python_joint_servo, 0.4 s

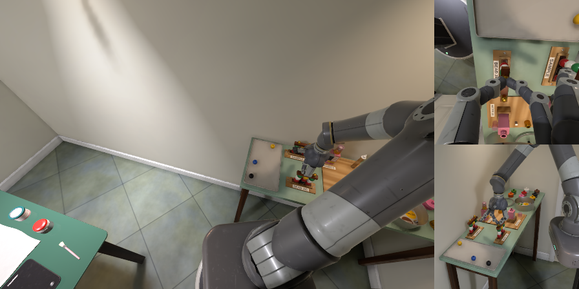R joints 72 36 35 117 -45 41 -2, 421 -327 143, 4 -2 -100, 92 -39 4, 0, tips 0 -12 175, 30 108 170, 0 7 178, -30 109 169. Torso joints 892. Base. Camera 15 150 895, 62 -6 -78, -10 -100 0
arm.servo_j([1.255, 0.628, 0.609, 2.037, -0.787, 0.712, -0.028])
arm.gripper.move(0.000)
arm.move_thumb(0.000, -0.012, 0.175)
arm.move_index(0.030, 0.108, 0.170)
arm.move_middle(0.000, 0.007, 0.178)
arm.move_ring(-0.030, 0.109, 0.169)
torso.move(0.892)
base.move(0.000, 0.000, 0.000)

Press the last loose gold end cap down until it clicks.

arm.servo_j([1.237, 0.654, 0.585, 2.037, -0.801, 0.684, -0.004])
arm.move_thumb(0.000, -0.006, 0.173)
arm.move_index(0.030, 0.118, 0.162)
arm.move_middle(0.000, -0.004, 0.174)
arm.move_ring(-0.030, 0.115, 0.165)
torso.move(0.891)
